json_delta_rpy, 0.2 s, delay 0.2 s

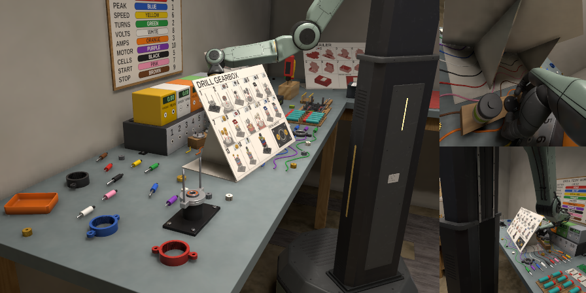R 145 530 37, 0 0 -100, -96 28 0, 30, tips 21 22 130, 21 90 132, 8 52 90, -13 49 79. Base. Camera -1112 997 443, 88 -32 -34, -34 -94 1

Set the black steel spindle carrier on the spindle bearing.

{}
